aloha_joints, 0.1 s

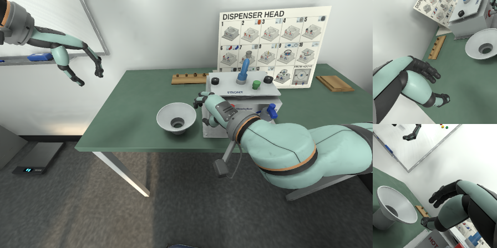R joints 100 57 -70 137 35 -77 107, 518 26 134, 53 39 -75, 60 45 66, 30, tips 13 18 104, 20 60 105, 5 61 105. L joints 99 101 -48 109 132 -89 40, 530 311 222, -1 0 -100, -91 42 0, 34, tips 13 -16 105, 20 -62 106, 5 -63 105. Torso joints 95. Base. Camera 263 16 382, 64 14 -75, 15 -99 -5
[1.729, 1.762, -0.839, 1.897, 2.303, -1.556, 0.700, 0.42, 0.013, -0.016, 0.105, 0.020, -0.062, 0.106, 0.005, -0.063, 0.105, 1.739, 1.001, -1.226, 2.388, 0.617, -1.338, 1.869, 0.37, 0.013, 0.018, 0.104, 0.020, 0.060, 0.105, 0.005, 0.061, 0.105, 0.095, 0.000, 0.000, 0.000]

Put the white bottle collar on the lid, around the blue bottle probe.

[1.729, 1.762, -0.839, 1.897, 2.303, -1.556, 0.701, 0.42, 0.013, -0.016, 0.105, 0.020, -0.062, 0.106, 0.005, -0.063, 0.105, 1.579, 0.976, -1.247, 2.383, 0.281, -1.154, 1.840, 0.37, 0.013, 0.018, 0.104, 0.020, 0.060, 0.105, 0.005, 0.061, 0.105, 0.095, 0.000, 0.000, 0.000]
